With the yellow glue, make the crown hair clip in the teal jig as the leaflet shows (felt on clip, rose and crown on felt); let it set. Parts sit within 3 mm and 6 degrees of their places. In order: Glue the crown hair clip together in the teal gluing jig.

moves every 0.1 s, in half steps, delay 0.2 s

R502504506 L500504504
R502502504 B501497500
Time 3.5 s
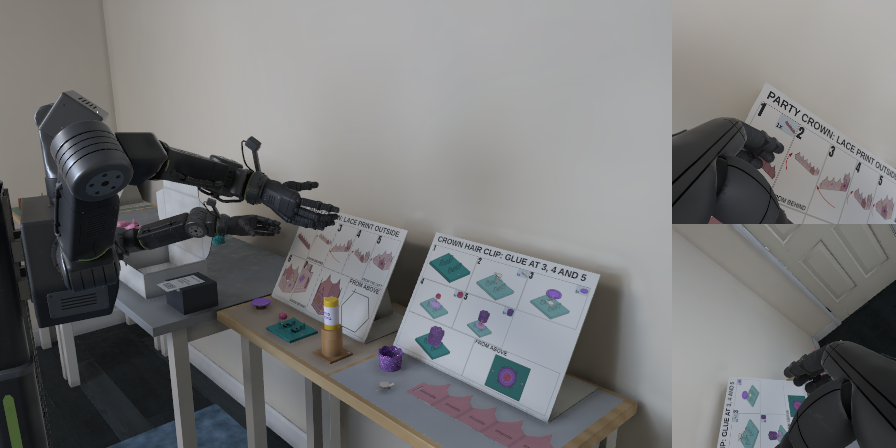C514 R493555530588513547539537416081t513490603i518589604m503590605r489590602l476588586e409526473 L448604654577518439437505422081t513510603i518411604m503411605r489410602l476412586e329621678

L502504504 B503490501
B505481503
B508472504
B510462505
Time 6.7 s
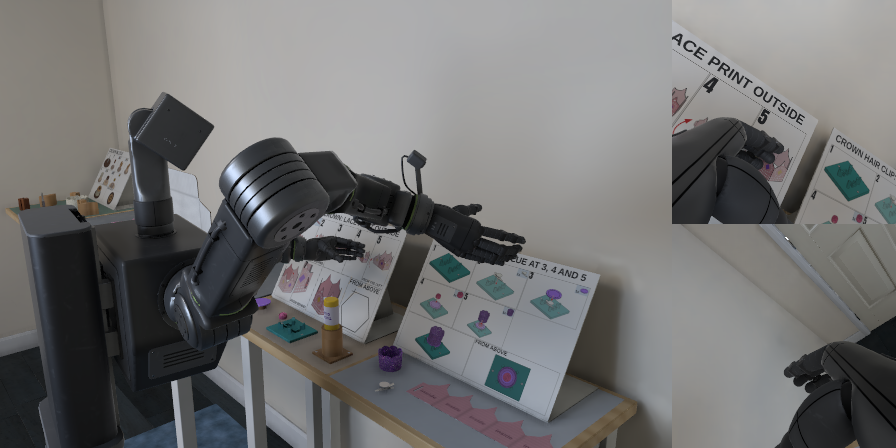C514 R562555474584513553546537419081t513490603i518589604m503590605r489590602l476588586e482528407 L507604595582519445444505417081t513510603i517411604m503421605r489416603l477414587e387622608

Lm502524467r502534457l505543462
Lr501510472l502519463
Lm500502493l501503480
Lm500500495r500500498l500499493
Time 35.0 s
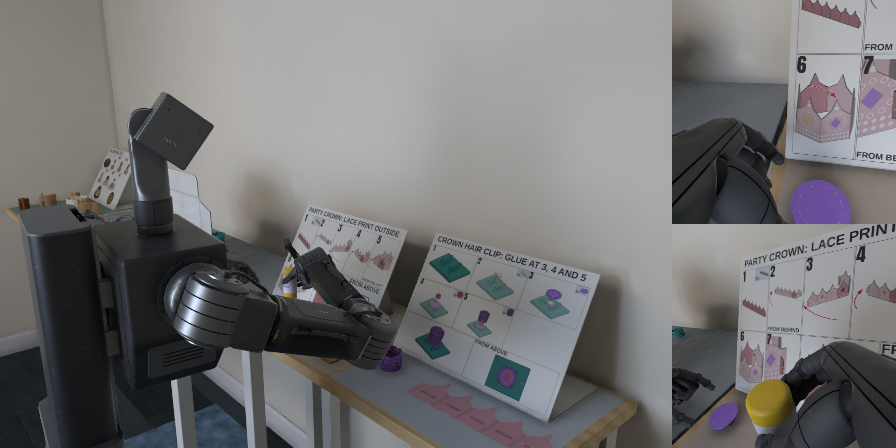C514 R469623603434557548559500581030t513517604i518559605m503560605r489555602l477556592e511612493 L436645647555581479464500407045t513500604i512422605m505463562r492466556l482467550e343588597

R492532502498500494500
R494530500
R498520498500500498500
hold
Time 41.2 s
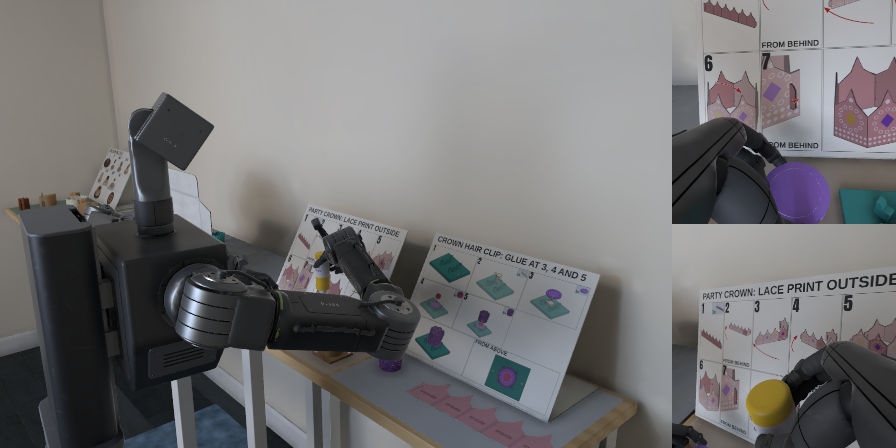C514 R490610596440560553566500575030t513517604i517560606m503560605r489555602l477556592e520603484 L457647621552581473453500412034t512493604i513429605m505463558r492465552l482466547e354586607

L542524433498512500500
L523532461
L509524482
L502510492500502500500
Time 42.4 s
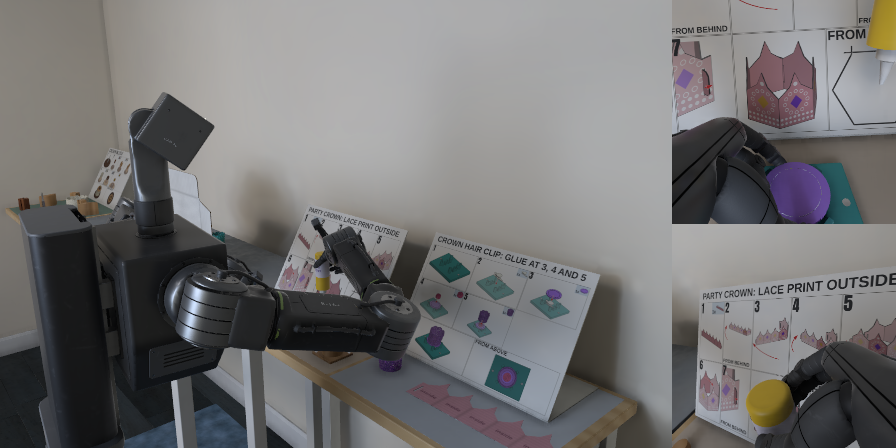C514 R490610596441560553566500575030t513517604i517560606m503560605r489555602l477556592e520603484 L467653604549580466445498416034t513493604i513429605m505463558r492465552l482466547e367586614

hold
hold
hold
hold
Lt500497500i499503500
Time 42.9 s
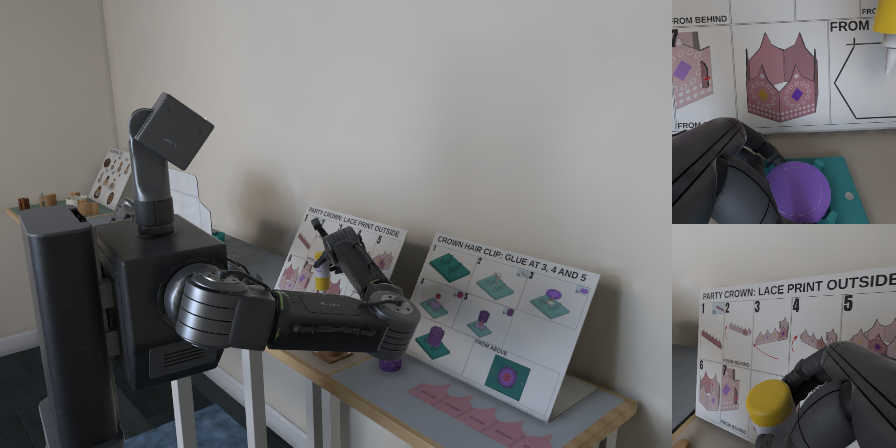C514 R490610596440560553566500575030t513517604i517560606m503560605r489555602l477556592e520603484 L467654604549580466445498416037t514495604i513427605m505463558r492465552l482466547e367586614

Lt500499500i500501500
Lt500501500i500499500
Lt500501500i500498500
Lt500502500i500498500
Lt500503500i500497500
Lt500505500i500495500m500500501r500500501
Lm500500502r500500502l500500501
Lt499503500m500500503r500501502
Lm500500503r500500502l500500501
Ll500500501
Lr500500502l501501502
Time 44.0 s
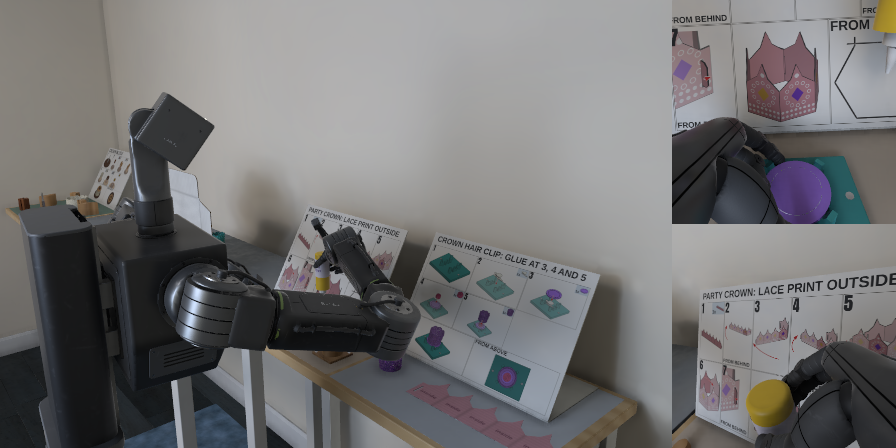C514 R490610596440560553566500575030t513517604i517560606m503560605r489555602l477556592e520603484 L467654604549580466445498416044t513500604i513422605m505464562r492466554l482466548e367586614

R498502498 L500498496
R486510502502498500500 L500484498
R468520507502496500500 L496468504
R444532516502494500500t499512497r501498500 L485464525500502498500
R429538520500492498500 L472468549500504496500
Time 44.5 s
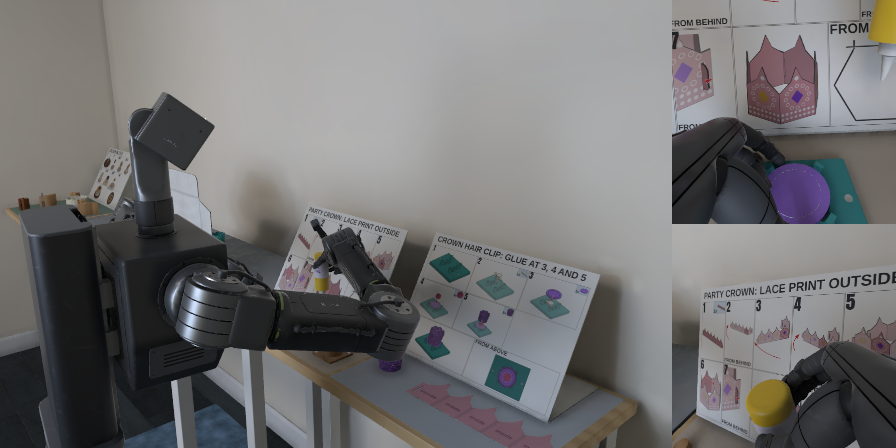C514 R488612597440560553565499576030t513517604i517560606m503560605r489555602l477556592e519604485 L467652605549580466445498416044t513500604i513422605m505463562r492466556l482467550e366586613

R415542525500490500500e467518545 L458480571500504494500
R413542527502490500500e465518543 L449492584498504494500
R431544520502492500500 L447496588498504494500
R452548512502494500500 L451494584500504494500
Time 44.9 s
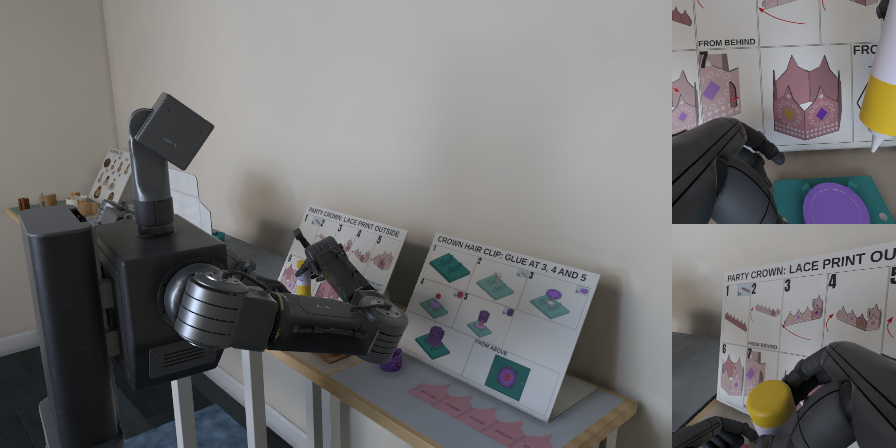C514 R474619602437560549561499579030t512517604i517559606m503560605r490555603l477556592e514608492 L460647616550578464443498418044t513500604i513422605m505463562r492466556l482467550e356585608

R478548505 L466500565502504494500
R492542500t501512498 L483508543
R498526498 L495510522
R500512496
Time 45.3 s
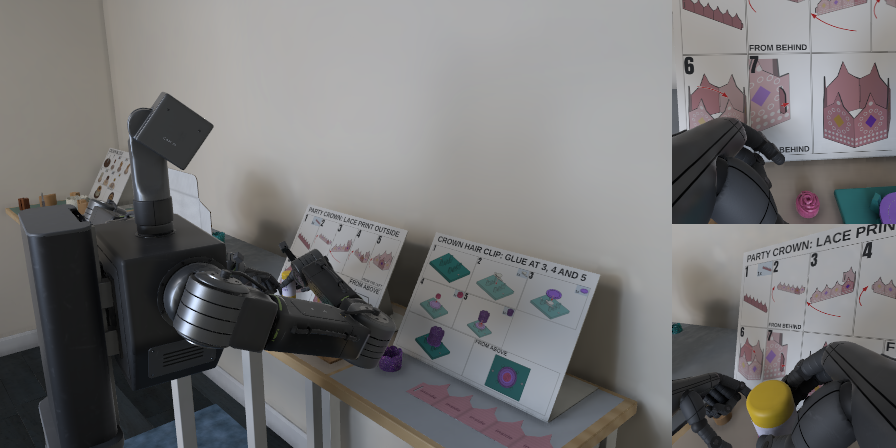C514 R468627604436560548559498581030t512517604i517559606m503560605r490555603l477556592e510613494 L454647629552577462441500419044t513500604i513422605m505463562r492466556l482467550e353584606

R502502492
R506500488
R508500486 L500502496
R510500488 L500502496
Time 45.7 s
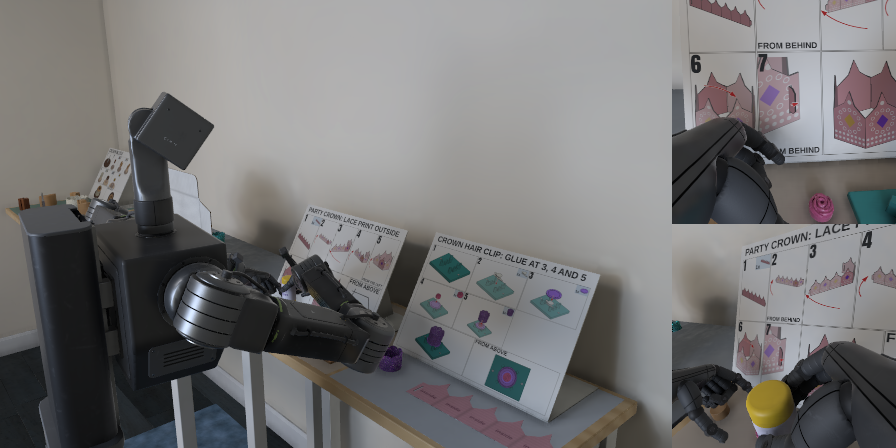C514 R468628603436560548559498581030t512517604i517559606m503560605r490554603l477556592e510614493 L454648630552577462441500419044t513500604i513422605m505463562r492466556l482467550e353584606

hold
R504498494
R500482494
R504464492
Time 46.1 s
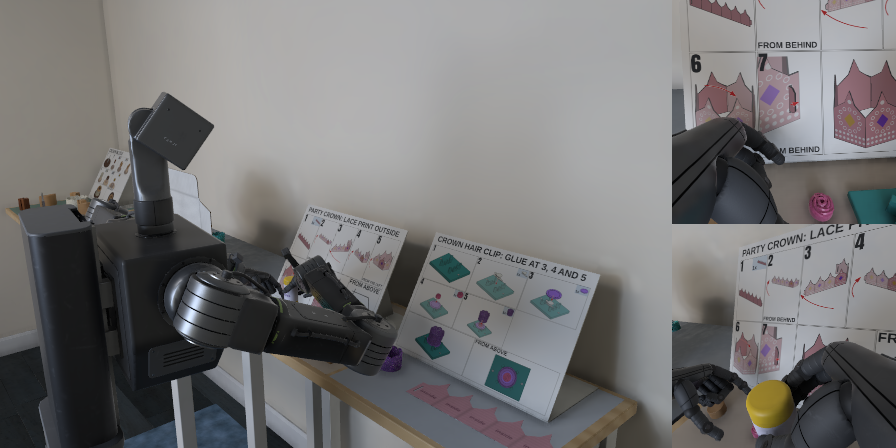C514 R470628602436560548559498581030t512517604i517559606m503560605r490554603l477556592e511614491 L454648630552577462441500419044t513500604i513422605m505463562r492466556l482467550e353584606

R515448477500502500500
R531440459500506500500e533464475
R542440445500506500500e541466457
R546440438500506500500t502513497r500499499e542464449
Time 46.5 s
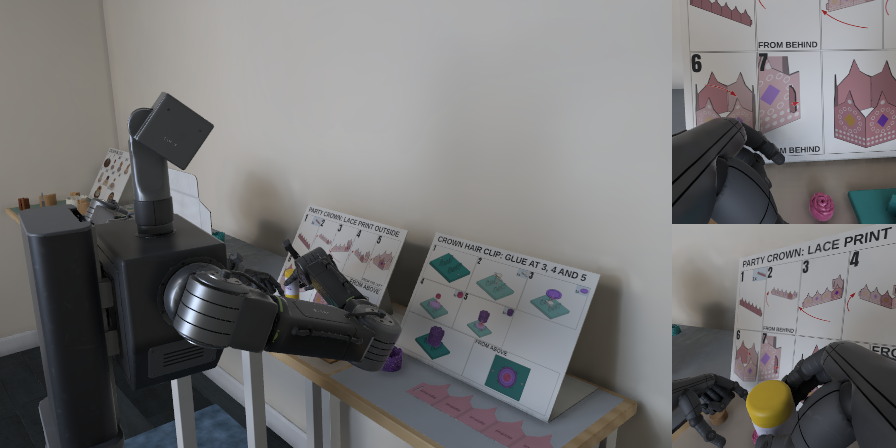C514 R472620599437560549560498580030t512517604i517559606m503560605r490554603l477556592e514611489 L454648630552577462441500419044t513500604i513422605m505463562r492466556l482467550e353584606

R540450445500506500500e535468455
R531462459
R517478475500502500500
hold
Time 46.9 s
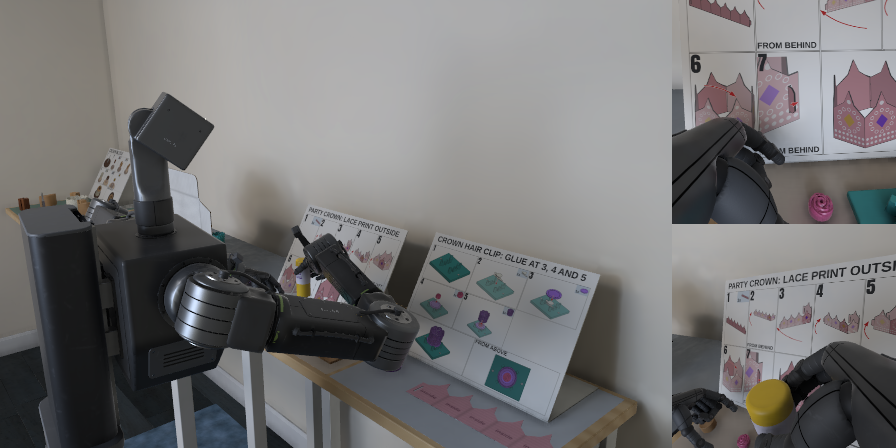C514 R480611589439560552564498577030t514518604i517559606m503560605r490554602l477556592e520606481 L454648630552577462441500419044t513500604i513422605m505463562r492466556l482467550e353584606

hold
hold
Rt500512498 L504506494t500497500i499503500
L508512490t500492500i499509500
L510516488t500488500i500512500
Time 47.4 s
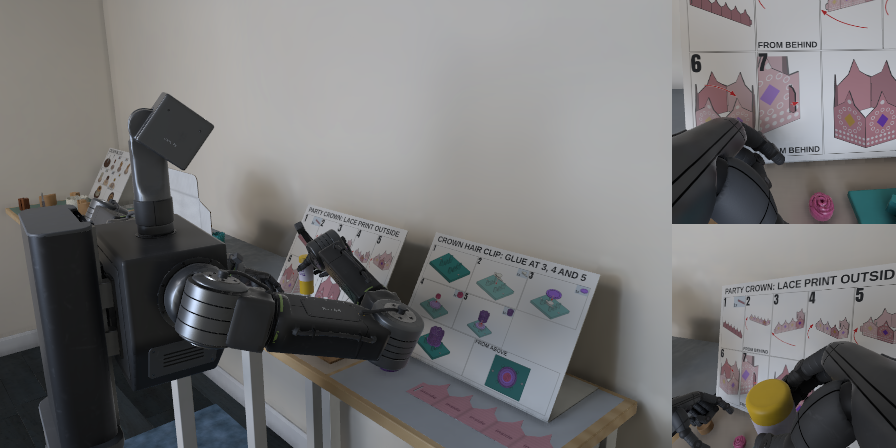C514 R481610588439560552564498577030t514518604i517560606m503560605r490554602l477556592e521605480 L454648630552577462441500419044t513500604i513422605m505463562r492466556l482467550e353584606

L512518488t500489500i500511500
L512518488t500499500i500502500
L512518488t500494499i500507499m500500499r500500498l500500499
L514522488t500499500i500502500m500500501r499500500l500500501
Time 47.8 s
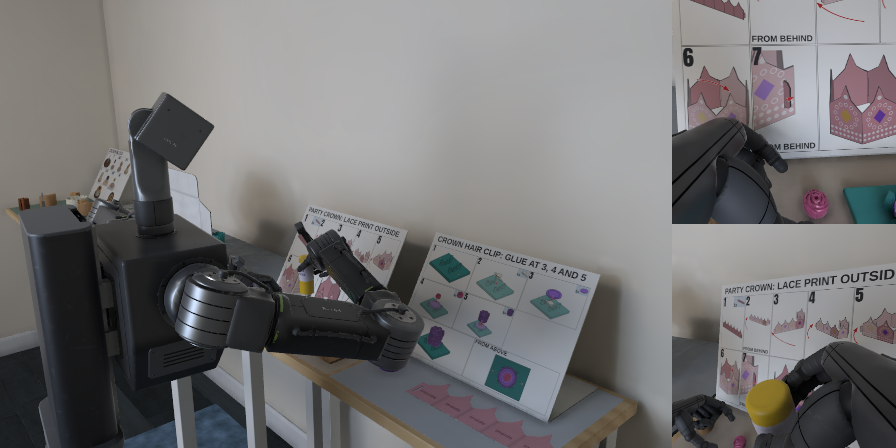C514 R481610588439560552564498577030t513517604i517559606m503560605r490554602l477556592e521605480 L455651629552577462441500419027t513488604i513434605m505463562r492466556l482467550e355585608

L514522488t500497500
L516524487t500498500i500503500m500500501l500500501
L516524485t501492499i501508499m500500498r500500498l500500498
Lt500499500i500499500m500500499r501500500l500500499
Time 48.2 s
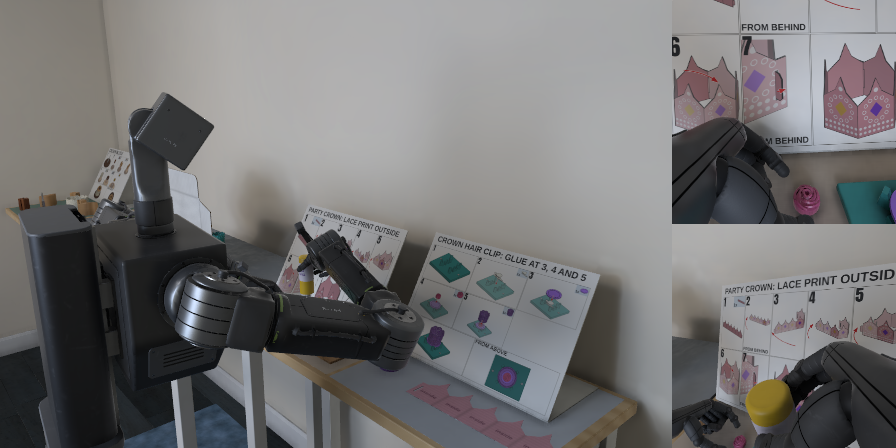C514 R481610588439560552564498577030t513517604i517559606m503560605r490554602l477556592e521605480 L458654627552577462441500419024t513486604i512437605m505464563r491466556l482467550e358585610

L506510492
Lm500500501r500500501l500500501
hold
hold
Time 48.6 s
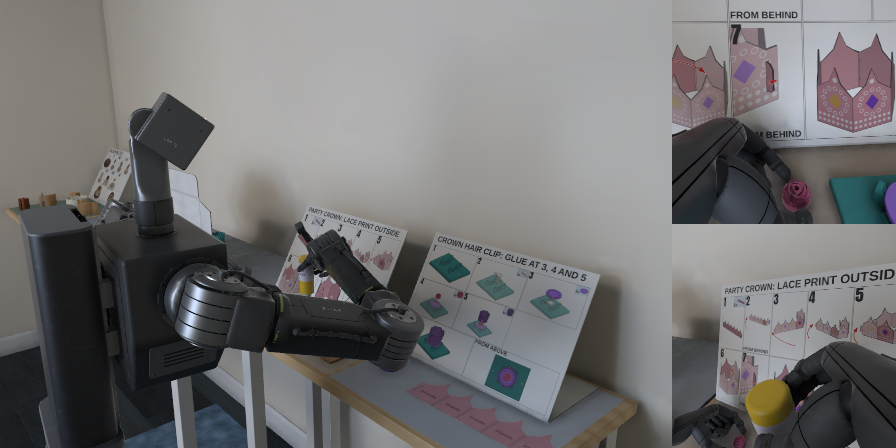C514 R481610588439560552564498577030t513517604i517559606m503560605r490554602l477556592e521605480 L459656626552577462441500419021t513484604i513437605m505464562r492466555l482467549e360586611

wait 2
L502504494
L502506494
Rt499512497m501496499r499500500
hold
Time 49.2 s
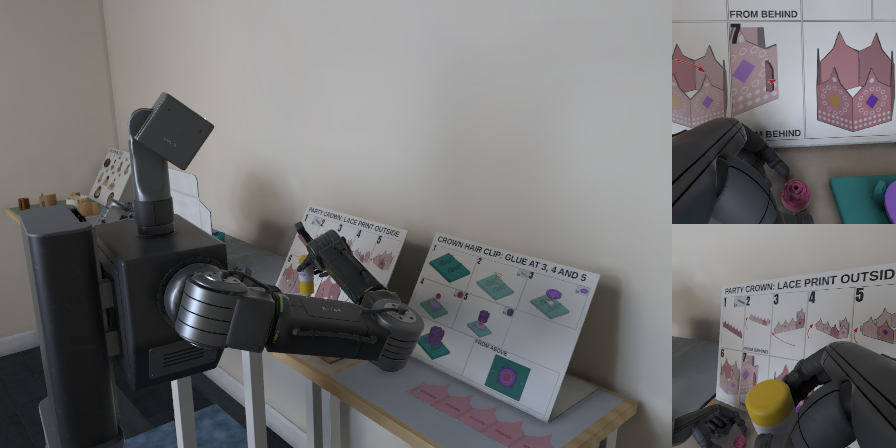C514 R481610588439560552564498577030t513517604i517559606m503560605r490554602l477556592e521605480 L459657626552577462441500419022t513485604i513436605m505464562r492466556l482467550e360586611

hold
Lt500497500i500503500
Lt500495500i500505500
L500502494t500495500i500505500
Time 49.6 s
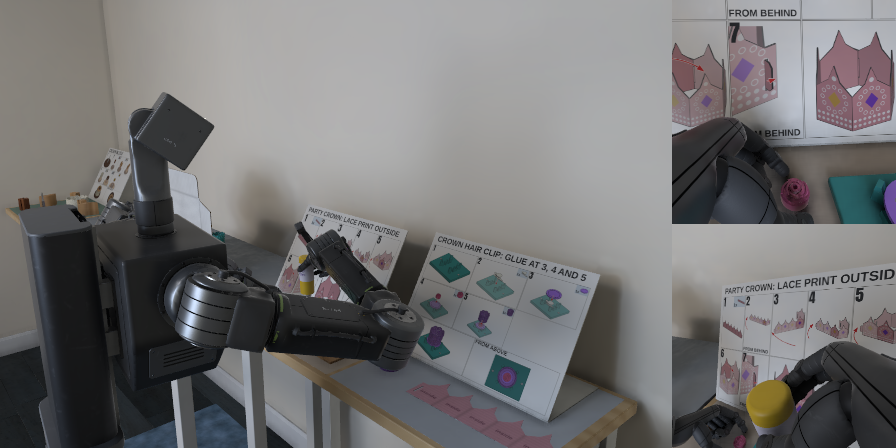C514 R481610588439560552564498577030t512517604i517559606m504560606r489555602l477556592e521605480 L459657626552577462441500419022t513484604i513437605m505464562r492466556l482467550e360586611

Lt500496500i500505500
Lt500496500i500505500
Lt500496500i500505500
Lt500496500i500505500
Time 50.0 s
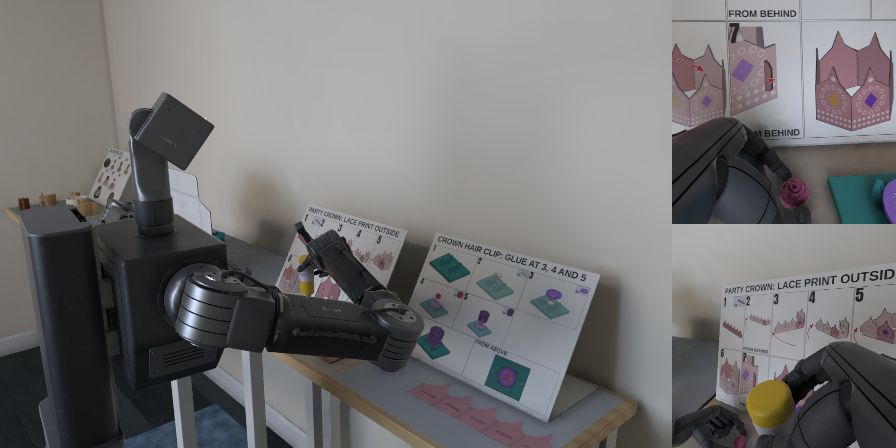C514 R481610588439560552564498577030t512517604i517559606m504560606r489555602l477556592e521605480 L459657626552577462441500419013t513479604i513443605m505464562r492466556l482467550e360586611

Lt500499500i500502500
Rt502512498r501499500 Lt500498499i500503499m500500499r500500499l501500499
Lm500500498r500500498l501500498
Lt500495499i501505499
Lm500500498r500500498
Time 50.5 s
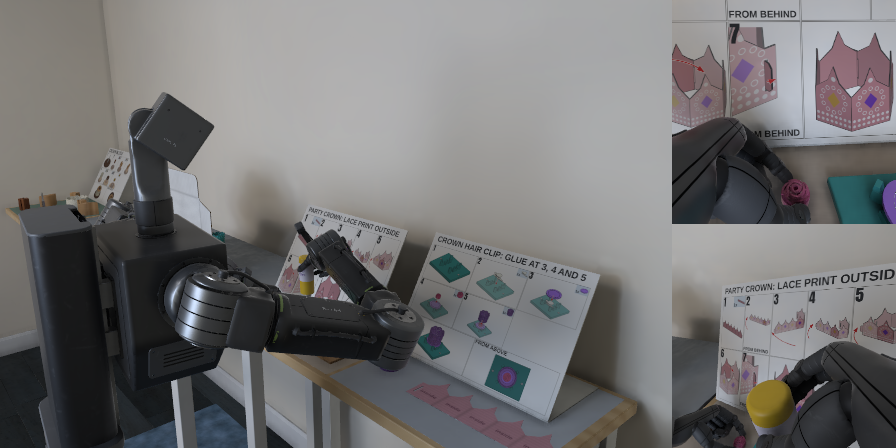C514 R481610588439560552564498577030t513517604i517559606m504560606r490555602l477556592e521605480 L459657626552577462441500419011t513478604i513445605m505464561r492466555l482467549e360586611

hold
hold
hold
hold
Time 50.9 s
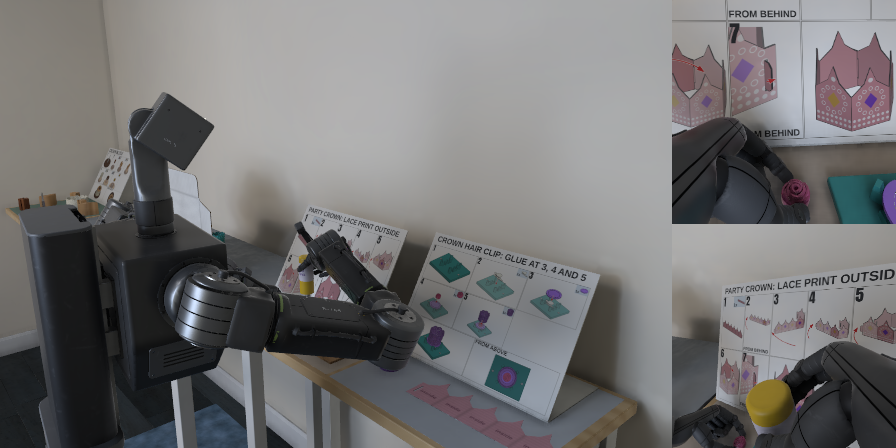C514 R481610588439560552564498577030t513517604i517559606m504560605r490555602l477556592e521605480 L459657626552577462441500419011t513478604i513445606m505464559r492466553l482467548e360586611

L502502496
L504486492
L505466482
L515454455
L526450427
L533456405
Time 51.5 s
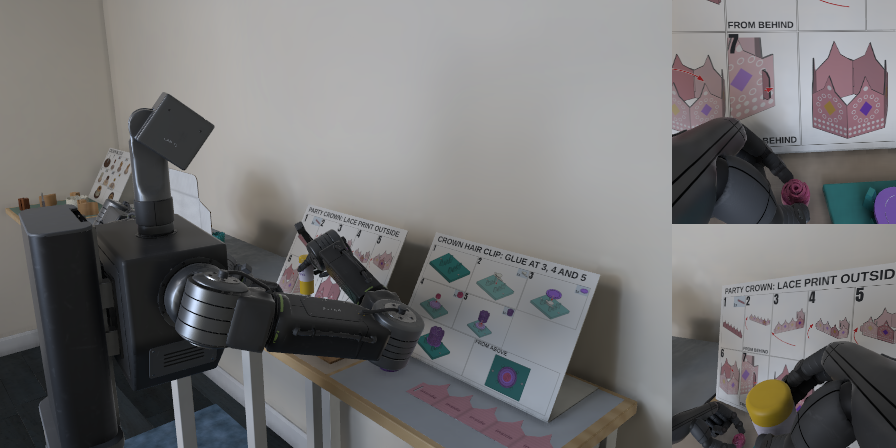C514 R481610588439560552564498577030t513517604i517559606m504560605r490555602l477556592e521605480 L460652623552577462441500419011t513478604i513445606m505464559r492466553l482467548e358585609

L537468401
L529496419
L520520443
L511526470
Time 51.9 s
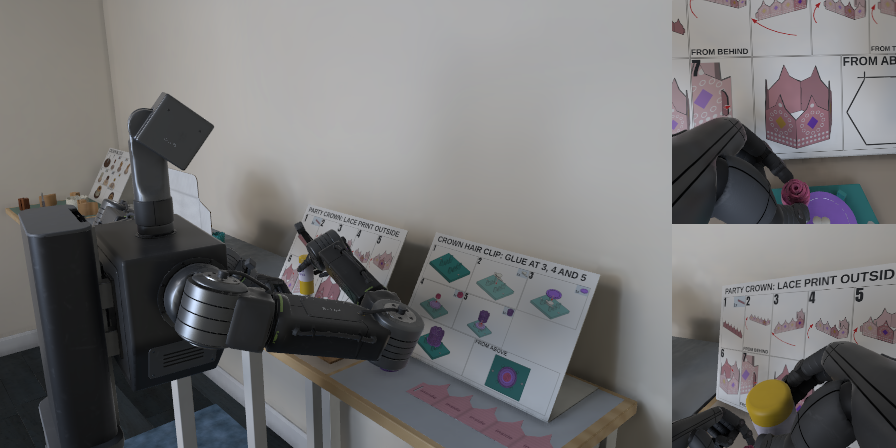C514 R481610588439560552564498577030t513517604i517559606m504560605r490555602l477556592e521605480 L466645607552577463441500419011t513478604i513445606m505464559r492466553l482467548e360585610

L504516486500502498500
hold
hold
hold
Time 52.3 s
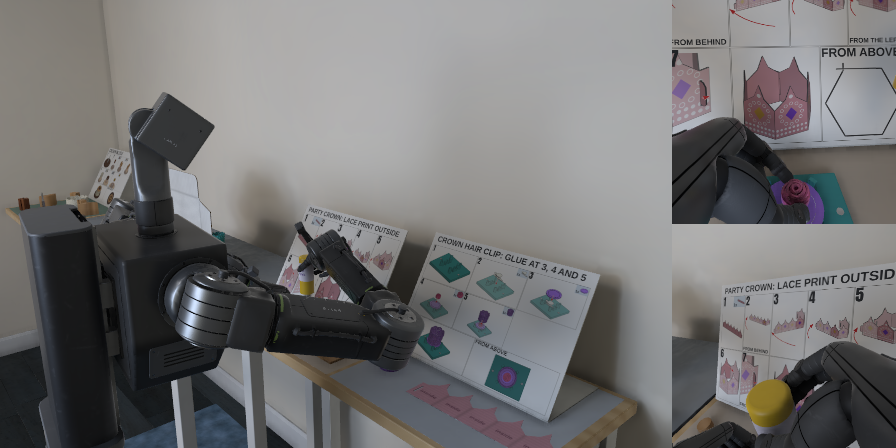C514 R481610588439560552564498577030t513517604i517559606m504560605r490555602l477556592e521605480 L467648604552576462441501419011t513478604i513445606m505464559r492466553l482467548e363586612

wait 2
L500502498
Lt501496499i500504499l500500499
hold
L500502498
hold
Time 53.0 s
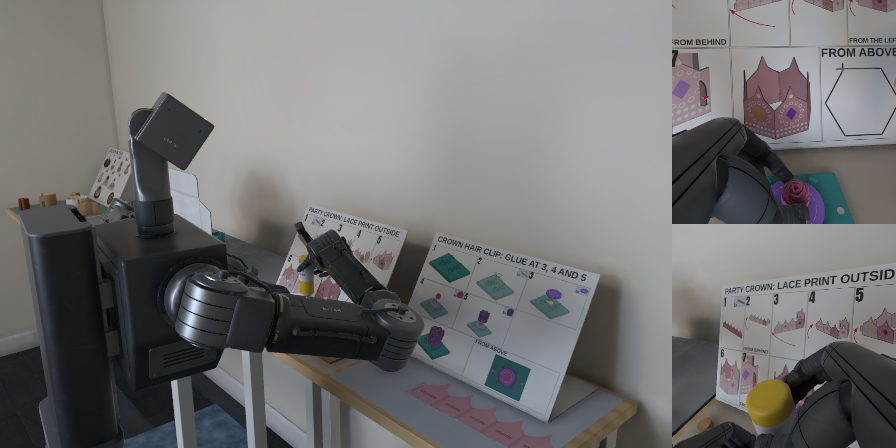C514 R481610588439560552564498577030t513517604i517559606m504560605r490555602l477556592e521605480 L467648604552576462441501419011t513478604i513445606m505464559r492466553l482467548e363586612

hold
L498508500500498502500
L498514500
L498518500
L498518498
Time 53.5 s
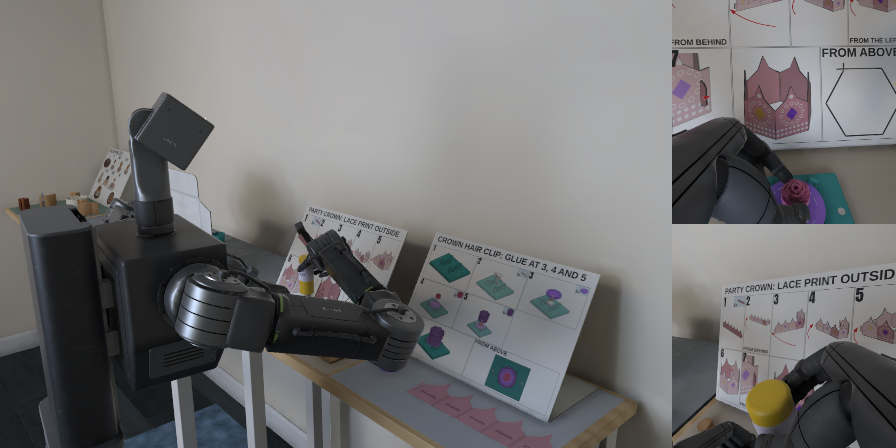C514 R481610588439560552564498577030t513517604i517559606m504560605r490555602l477556592e521605480 L467649605552577462441500419011t513478604i513445606m505464559r492466553l482467547e363586612

hold
hold
hold
Lt500497500i500503500
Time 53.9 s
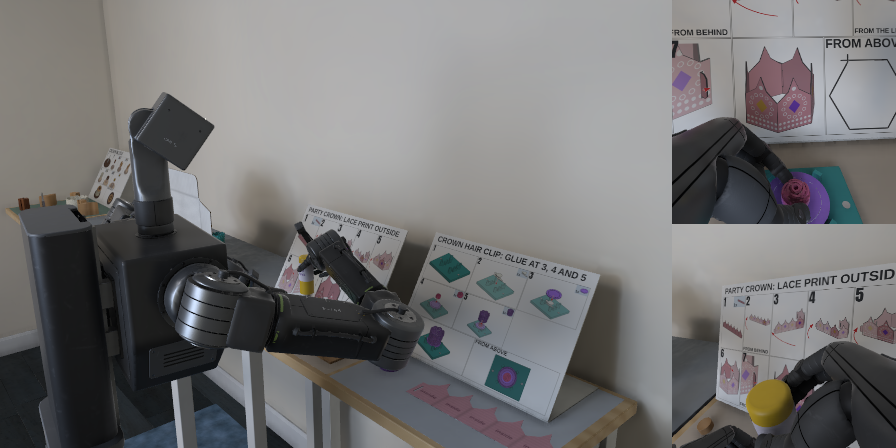C514 R481610588439560552564498577030t513517604i517559606m504560605r490555602l477556592e521605480 L467651605552577462441500419011t513478604i513445606m505464559r492466553l482467547e364586612

Lt500499500i500501500
Lt500501500i500499500
Lt500501500
Lt500502500i500498500
Lt500503500i500497500
Lt500505500i500494500m500500501
Lm500500502r500500501l500500501
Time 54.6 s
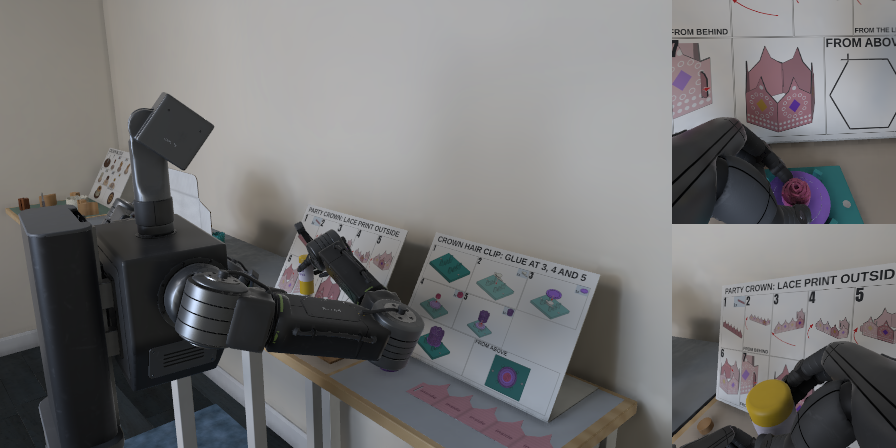C514 R481610588439560552564498577030t513517604i517559606m504560605r490555602l477556592e521605480 L467651605552577463441500419013t513479605i513443606m505464559r492466553l482467547e364586612

Lr500500502
Lm500500502
Ll500500501
Lr500500501l500500501
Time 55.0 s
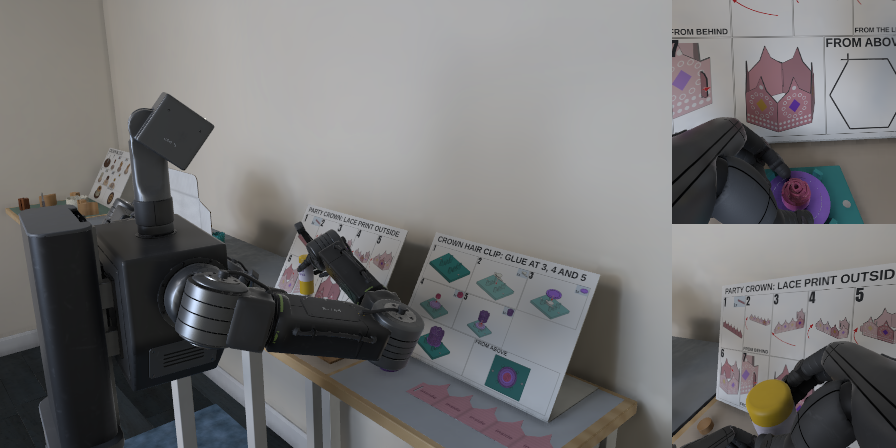C514 R481610588439560552564498577030t513517604i517559606m504560605r490555602l477556592e521605480 L467651605552577463441500419021t513484605i513438606m505464562r492466555l482467549e364586612

L500498498l500500501
L500480498500498498500l500500501
R498502498 L496456502498496496500
R488514508500498500500 L481432519496492492500
R477532523500496500500 L461418539494488486500
R463548541500494498500 L444416558491486482500
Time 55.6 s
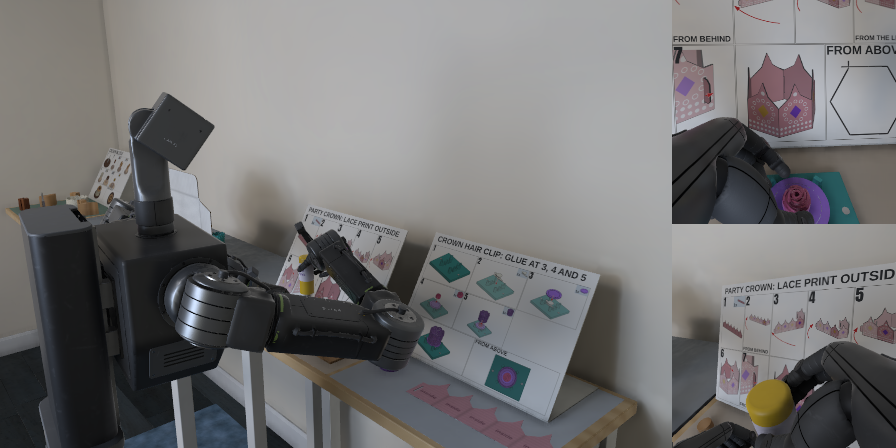C514 R481610588439560552564498577030t513517604i517559606m504560605r490555602l477556592e520605480 L467646605554576463443500418021t513484605i513438606m505464562r492466555l482467550e359585610

R456558552500492498500 L434420570489484480500t499500500e418488437
R463560543500492498500 L433420576489484480500e428478440
R477560525 L436422572489484480500
R490552508 L448428558491488484500
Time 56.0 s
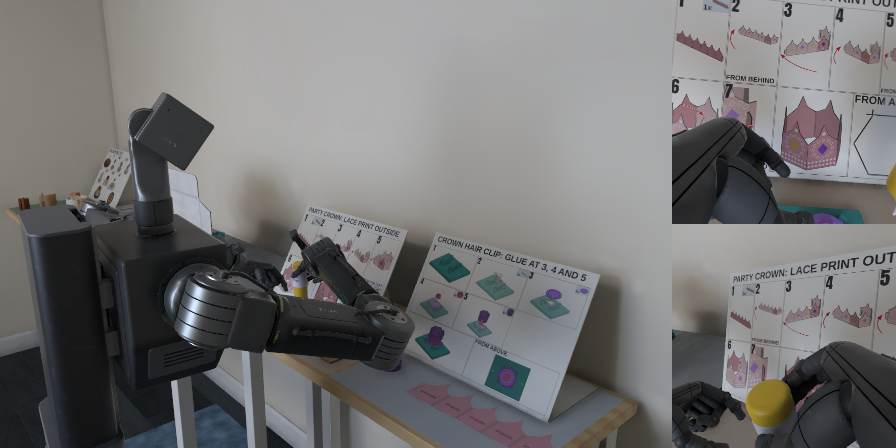C514 R474618596437560549560498580030t513517604i517559606m504560606r490555602l477556592e515610488 L457631616564568464450500413021t513484605i513438606m505464562r492466555l482467550e344583599

R498546500 L461444541494490488500
R506530506 L477466523498494492500
R510514514
R511504520
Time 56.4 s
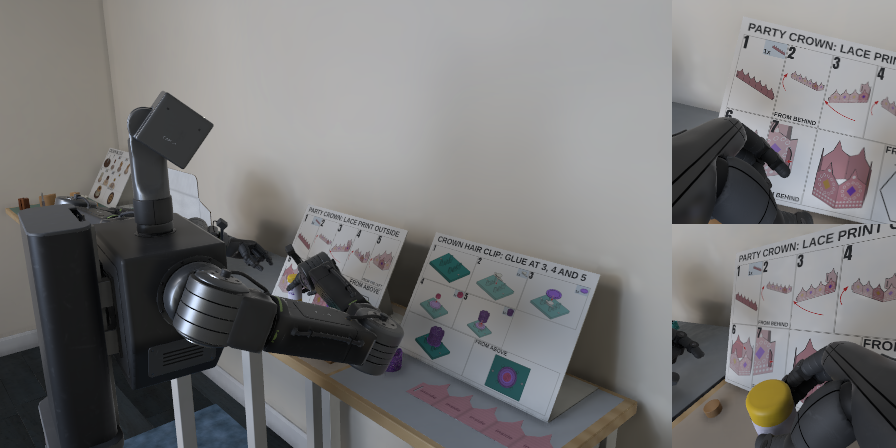C514 R473627599436561548559498581030t513517604i517559606m504560605r490555602l477556592e513614488 L449619627572560466457500410021t512484605i513438606m505464562r492466555l482467550e339577593

R507500522
R501500522
R495500522
R489500520e491488524
